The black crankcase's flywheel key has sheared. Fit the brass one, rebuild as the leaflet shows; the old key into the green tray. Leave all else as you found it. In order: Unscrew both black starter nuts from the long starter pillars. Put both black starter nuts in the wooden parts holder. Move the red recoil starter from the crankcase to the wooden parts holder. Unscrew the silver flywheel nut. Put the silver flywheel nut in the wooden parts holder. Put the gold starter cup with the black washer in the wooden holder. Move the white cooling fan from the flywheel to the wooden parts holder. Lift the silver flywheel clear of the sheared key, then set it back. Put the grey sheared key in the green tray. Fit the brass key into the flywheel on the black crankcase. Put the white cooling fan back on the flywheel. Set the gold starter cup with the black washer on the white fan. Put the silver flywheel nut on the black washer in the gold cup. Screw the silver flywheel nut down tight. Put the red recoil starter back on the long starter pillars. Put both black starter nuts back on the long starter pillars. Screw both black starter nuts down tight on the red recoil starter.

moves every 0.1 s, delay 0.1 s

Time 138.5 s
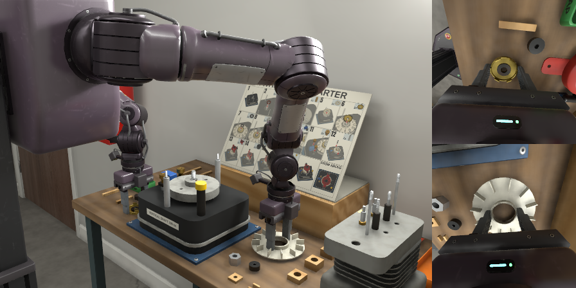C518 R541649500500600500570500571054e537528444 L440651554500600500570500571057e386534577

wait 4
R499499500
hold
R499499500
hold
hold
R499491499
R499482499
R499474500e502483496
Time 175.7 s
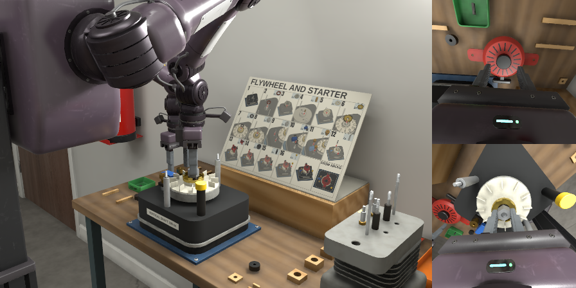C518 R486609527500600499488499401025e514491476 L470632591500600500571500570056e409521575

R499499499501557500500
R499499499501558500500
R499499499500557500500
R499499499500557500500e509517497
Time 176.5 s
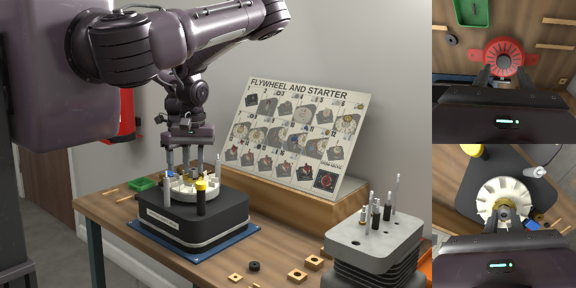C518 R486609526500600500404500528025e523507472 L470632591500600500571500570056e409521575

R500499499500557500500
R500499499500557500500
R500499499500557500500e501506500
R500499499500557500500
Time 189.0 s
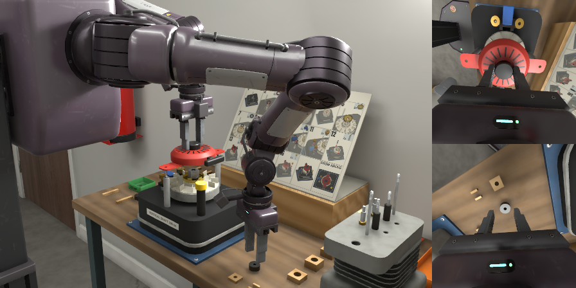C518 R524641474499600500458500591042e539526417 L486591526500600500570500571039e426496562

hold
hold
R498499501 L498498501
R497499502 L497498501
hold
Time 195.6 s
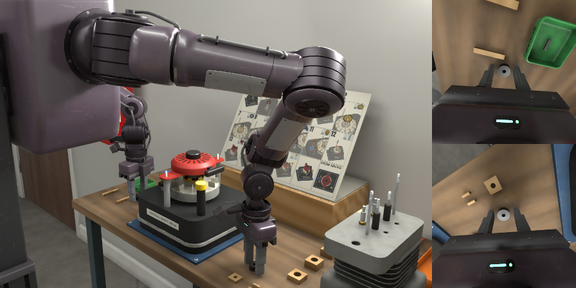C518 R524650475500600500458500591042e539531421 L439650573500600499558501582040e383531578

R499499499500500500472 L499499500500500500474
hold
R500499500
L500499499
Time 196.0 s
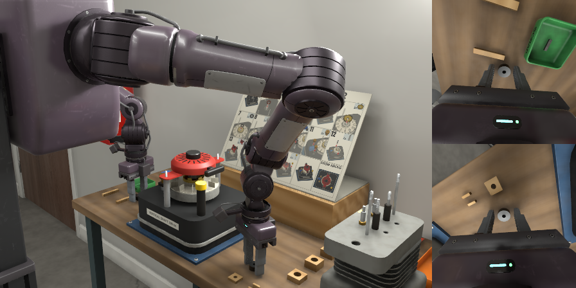C518 R523650475500600500458500591042e539531421 L439650573500600499558501582040e383531578

hold
hold
hold
hold
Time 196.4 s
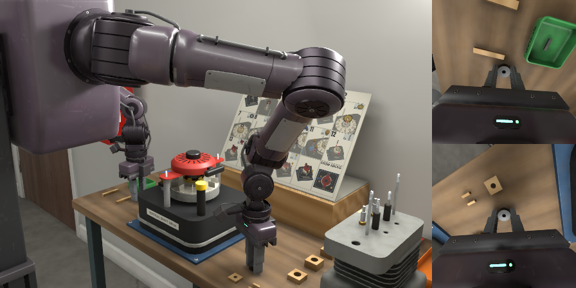C518 R524650475500600500458500591025e539531421 L439650573500600499558501582025e383531578

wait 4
R500500499
hold
hold
R500492499 L499491499
R500483499 L499482499
R499473499501498500500 L499473500500499500500
R498467499500493500500 L500466499500496500500
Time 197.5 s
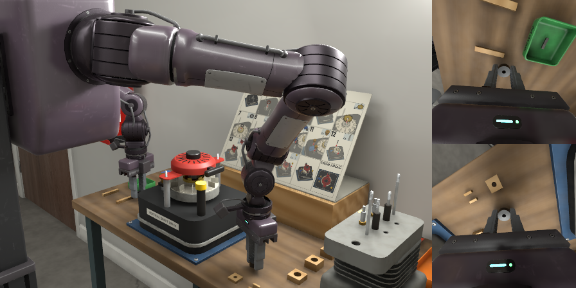C518 R524645475500600500458500591025e539528417 L439645573500600499558501582025e380527579

R498462500500477500500e501479495 L505458496500489500500e495481501
R498459501500461500500e500477496 L512452493500481500500
R496457502500451500500e500477497 L521450490500476500500
R492455504500446500500e499477499 L529451485500475501500
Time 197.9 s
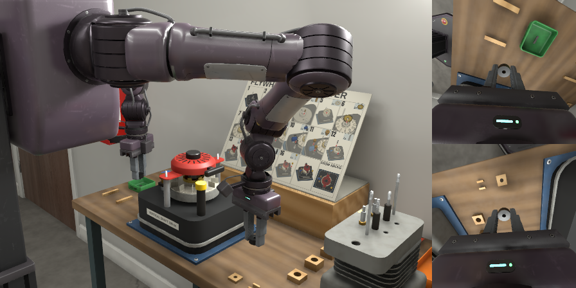C518 R523628475500600501424500564025e539518414 L443626571501600500539500592025e379519579

R488455506500445500500e499477502 L536455482500475501500
R485457508499446500500 L541460480500474500500e539482498
R481459511499446500500 L544464478500474500500e547471493
R477462514500445500500 L545467478500474500500e549466488
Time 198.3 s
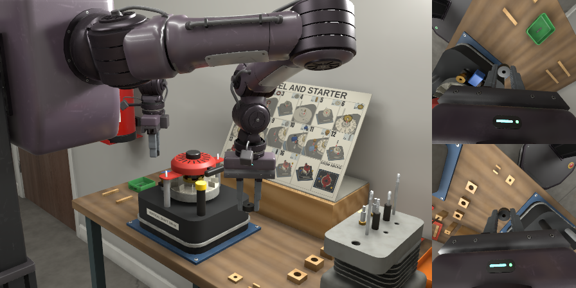C518 R518608479500600500401500486025e538508416 L460607563500600500501500600025e395510578

R473466516500445500500 L546471477500474500500e549471483
R469470519500445500500 L548475476500475499500e549479479
R465476522500445500500 L550481475500478499500e549489477
R462481523500446500500 L551487476500483499500e547499476
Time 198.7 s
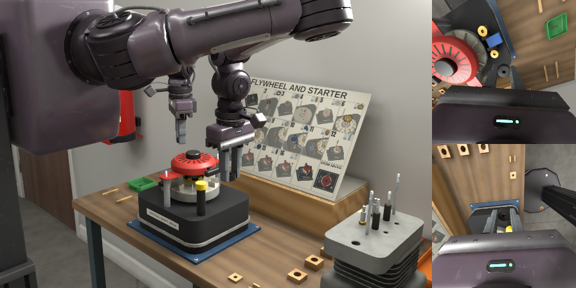C518 R506594487500600500445500416025e537498428 L481595553500600500463500593025e416500569

R461487525500446501500 L547498477500490499500e545506474
R460493525500447501500 L539508480
R459498525500454500500 L524513488
R457504526500463500500 L509515495
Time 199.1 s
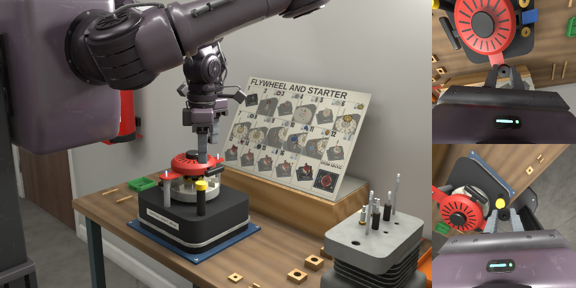C518 R489589497500600500523500403025e531492448 L501595543500600500452500588025e433503559

R457511527500479500500 L501509499
R460517525
R473518517
R487515508
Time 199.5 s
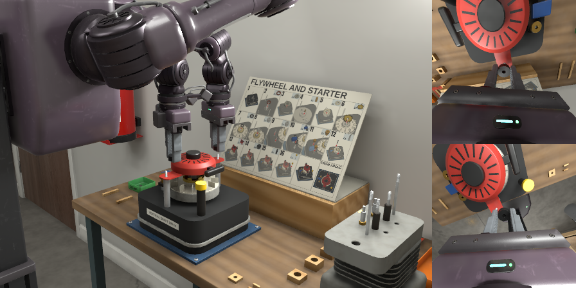C518 R471595509500600499548499412025e522495468 L502599543501600500452500588025e433505559

R496508501
R499502498
hold
hold
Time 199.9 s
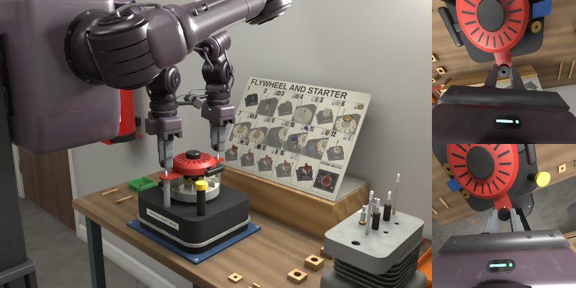C518 R470599510500600500547500412025e522497469 L502599543501600500452500588025e433505559

hold
hold
L498500500
hold
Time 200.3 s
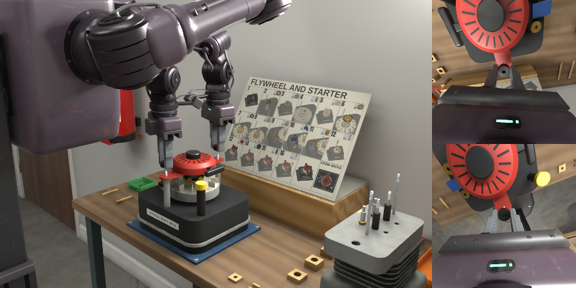C518 R469598510500600500547500412025e522497469 L502599543501600500452500588025e433505559

hold
hold
R499501499 L499501499
R499503500 L499503499499500501500
R499507500 L499506500
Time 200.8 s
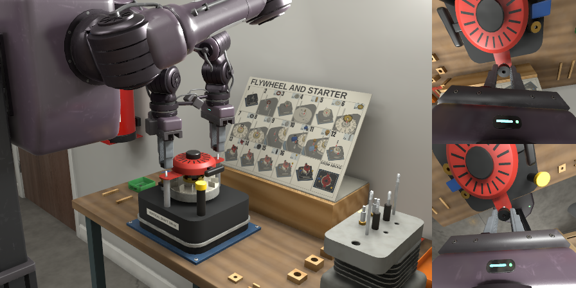C518 R469599510500600500547500412025e522497470 L502599543500600500452500588025e434506559

R499510499 L499509500500500500500
R499509499 L498509499
R500507499 L498507499
R499504499 L499503499
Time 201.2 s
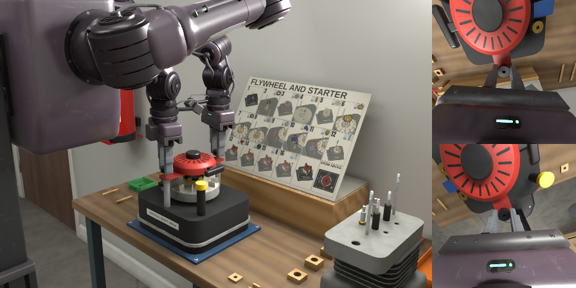C518 R470603510500600499547500412025e522500471 L502603543500600500452500588025e434508559

hold
hold
R499501499501525500500e502504499 L498501499500525500500e504493495
R499501499501550500500 L498501499500550500500
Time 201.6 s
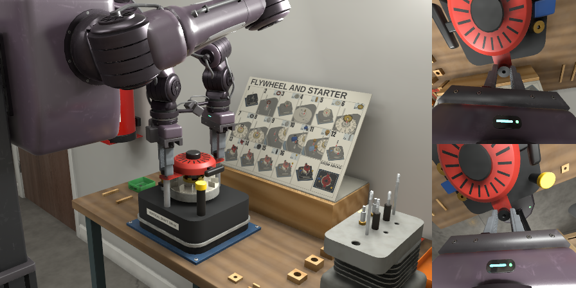C518 R470603510500600500543500410025e522500471 L502604543500600499456501590025e434506558

R499501499500558500500 L498501499501558500500
R499501499500559500500 L498501499501559500500e505485490
R499501499500559500500e502505499 L498501499500560500500
R499501499500559500500e500500500 L498501499500560500500
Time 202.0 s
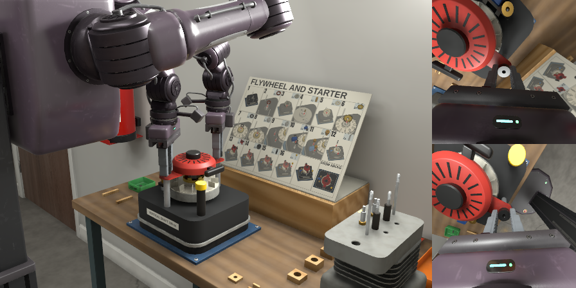C518 R470603510500600500458500409025e524505470 L502604543500600500541501591025e436499555

R499501499500559500500e500500500 L498501499501559500500
R499501499500560500500e500500500 L498501499501559500500
R499501500500560500500 L498501499500559500500e504495493
R499501500500559500500e499501501 L498501499500559500500e502502499
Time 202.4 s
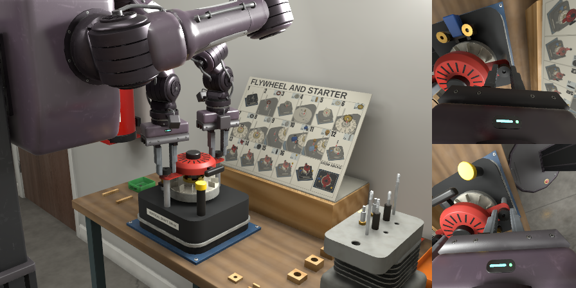C518 R469603510500600500403500476025e524505470 L502604543500600500597500525025e437493550

R499501500500559500500e499499501 L498501499500559500500e501503500
R499501500500559500500e501503500 L498501499500559500500e501503500
R499501500500559500500e500501501 L498501499500560500500e501503500
R499501500500560500500 L498501499500560500500e501503500
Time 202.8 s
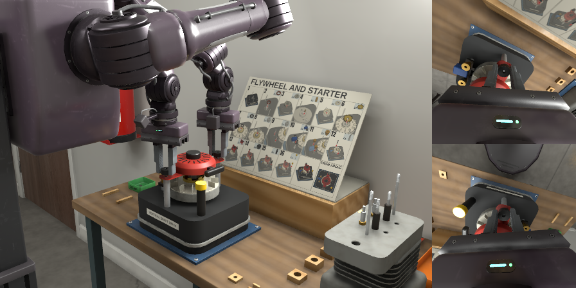C518 R469603510500600500420500561025e523504470 L502604543500600500580500440025e437494551

R499501500500560500500e500501500 L498501499500559500500e501503500
R499501500500559500500e500499500 L498501499500559500500e502502499
R499501499500559500500e501504500 L498501499500559500500e502502499
R499501499500559500500e500500500 L498501499500559500500e502502499
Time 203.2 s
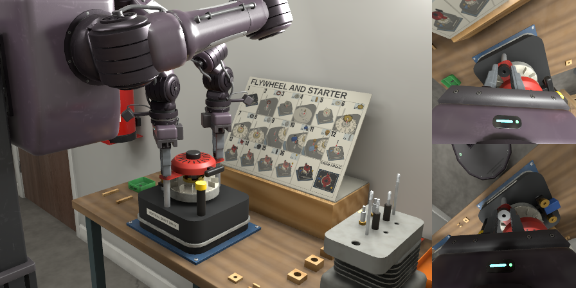C518 R469603510500600500498500600025e524505470 L502604543500600500502500400025e437493550

R499501499500560500500 L498501499500559500500e501502500
R499501499500560500500e501502499 L498501499500559500500e502502499
R499502499500559500500e500500500 L498501499500559500500e502502499
R499502499500559500500 L498501499500559500500e502502499
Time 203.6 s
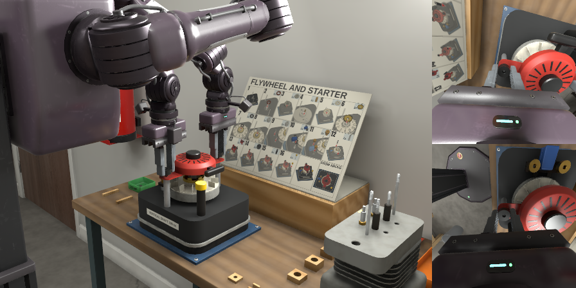C518 R469603510500600500577500564025e523505470 L502604543500600500423500436025e437493550

R499502499500559500500e501502499 L498501499500559500500e502500498
R499502499500555500515e500499500 L498501499500554500515
R499502499500535500500 L498501499500534500500
hold
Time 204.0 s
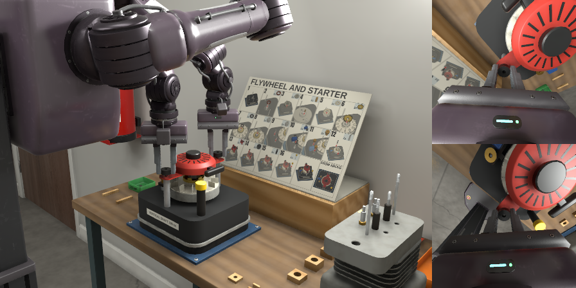C518 R469603510500600500599500488025e524505470 L502604543500600500401500512025e438491548

R499502499500502500500 L498501499500502500500
hold
R499500500
R499499500500496500500 L500498499500496500500
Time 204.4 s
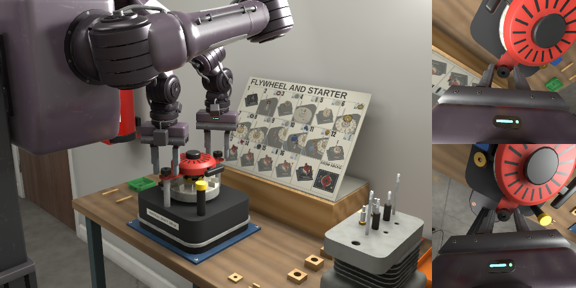C518 R470604510500600500599500483040e524506470 L502604543500600500401500517040e438491548

R499499499500475500500 L500499499500475500500
R499499499500453500500e496488501 L499499499500453500500e496523517
R499499500500444500500 L498499500500443500500
R499499500500442500500e494485502 L498500501500441500500
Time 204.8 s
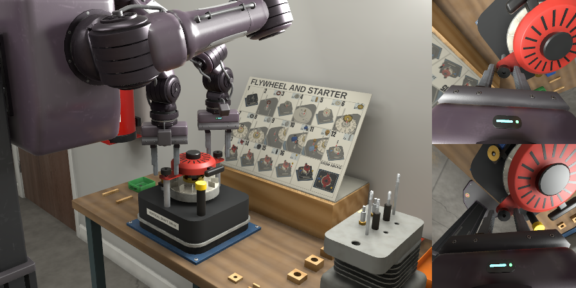C518 R470604510500600500595500530040e522502471 L502604543500600500405500469040e436498554

R499499499500441500500 L499500500500441500500
R499499499500441500500 L499499499500442500500
R499500498500442500500e492486502 L499499499501442500500
R499500499500442500500 L499499499501442500500e500513503
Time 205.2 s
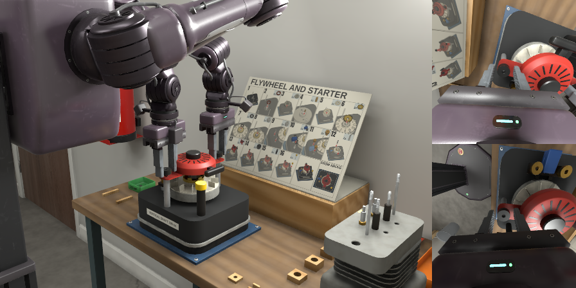C518 R469604510500600500536500593040e519495472 L502604543500600500465500406040e435505558

R499499499500441500500 L499500499500442500500
R499499499500441500500e491485501 L499499499500442500500e501512504
R499499500501442500500 L498500499500441500500e501505500
R499499500500442500500 L499499499500441500500e502503499
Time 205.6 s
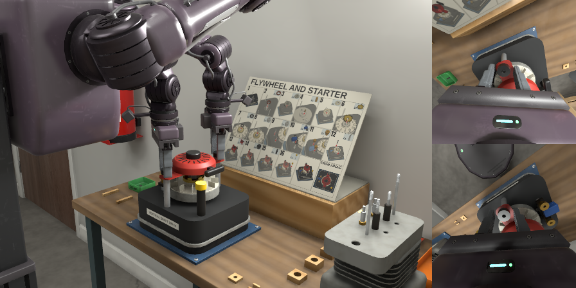C518 R469604510500600500449500586040e514488473 L502604543500600500551500414040e434509559

R499500499500441500500 L499499499500442500500e502499498
R499500499500441500500 L499499499500442500500e502500498
R499499499500442500500 L499499499501442500500e502504499
R500499499500442500500 L499499499500441500500e503502498
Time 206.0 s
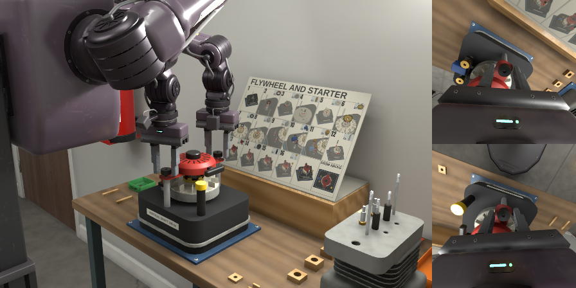C518 R469604510501600500401501514040e509482474 L502604543500600500599500486040e434509559

R500499499500441500500 L499500499500441500500e502499498
R499499500500441500500 L499499499500441500500e502501498
R499499500500442500500 L499499499500441500500e501501499
R499499499500442500500 L499499500500442500500e501500499
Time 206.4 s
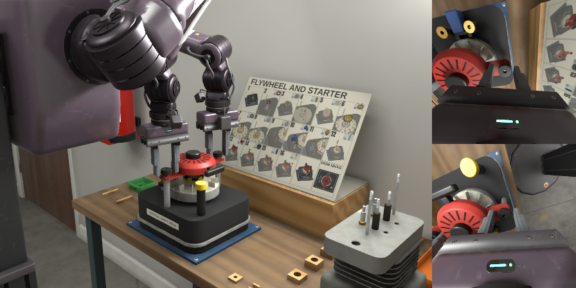C518 R469604510501600500427500431040e501475474 L502604543500600500572500569040e434509559

R499499499500442501500 L499499500500442500500e501500499
R499500499500441500500e495497501 L499499499500441500500e502501499
R500500499500441500500e501501501 L499499499500441500500e502503499
R500500499500446500474e501501501 L500499499500446500474e502502499
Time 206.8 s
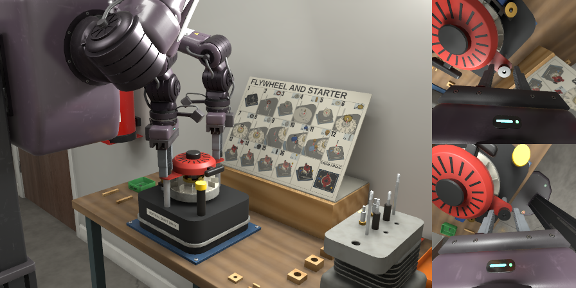C518 R469604510500600500509500400040e498473475 L502603543500600500491500600040e434509559

R500499499500467500500 L499500499500467500500
R499499499500488500500 L499499499500488500500
hold
hold
